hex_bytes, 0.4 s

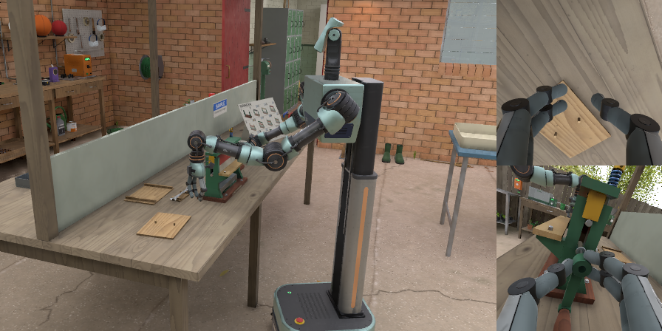R -26 675 2293, -36 3 -93, -88 -35 33, 10, tips 0 -13 144, 12 13 145, -12 14 145. L -189 690 1719, 0 100 0, 61 -1 -80, 30, tips 0 24 145, 12 -23 147, -12 -23 146. Base. Camera 800, 1 31 95, 100 -3 0

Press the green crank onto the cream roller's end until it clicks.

8017F987E81F816801FFF800800800800800800800800800800800800800800800C23800800800800800800800800800800800800
